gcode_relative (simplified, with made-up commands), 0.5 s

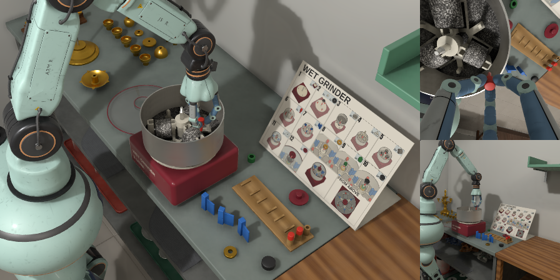R 389 -112 275, -1 -8 -100, 0 -100 8, 11, tips 0 -14 146, 11 7 146, -11 7 146. Base. Camera -258 -1009 1365, 41 55 -73, 80 -60 0

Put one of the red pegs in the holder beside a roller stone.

G91 G1 X-1.4 Y2.7 Z-9.2 A0.3 B0.0 C-0.6 S0.3
